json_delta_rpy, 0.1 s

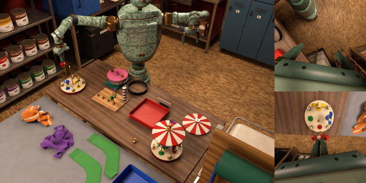R 262 -666 257, -1 -2 -100, 84 -55 0, 5. L 327 357 342, 0 0 -100, 0 100 0, 110. Base. Camera 1998 -425 1352, -74 15 -65, 20 98 1

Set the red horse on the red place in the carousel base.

{"right": {"position": {"x": -0.3, "y": -0.5, "z": -19.6}, "rotation": {"roll": 0.0, "pitch": 0.2, "yaw": -2.5}, "grip": 0.00}}
